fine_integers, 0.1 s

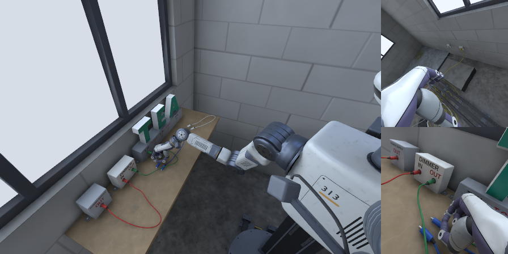R 281 -683 814, 39 15 -91, 72 -66 20, 0, tips 18 40 106, 20 50 107, 6 45 63, -10 43 56, -22 42 51. L 451 -13 1244, 0 0 -100, -100 0 0, 96, tips 15 12 123, 21 -106 124, 4 -106 125, -13 -107 122, -28 -104 102. Base. Camera 517 -78 1593, -47 -61 -64, -79 61 0
28055,-68331,81367,27618,12832,6620,0,1761,3978,10574,1950,4993,10684,644,4462,6288,-999,4268,5604,-2206,4171,5094,45122,-1292,124372,22222,-22193,7,9600,1501,1196,12309,2112,-10563,12425,396,-10616,12531,-1257,-10692,12153,-2815,-10435,10223,0,0,0

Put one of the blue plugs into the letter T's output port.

28570,-68366,81506,26821,11669,6903,0,1867,4756,10160,2095,4379,10327,641,4463,6352,-1010,4291,5601,-2170,4172,5084,45135,-1320,124351,22222,-22194,8,9600,1501,1196,12309,2112,-10563,12425,396,-10616,12531,-1257,-10692,12153,-2816,-10435,10223,1,1,3
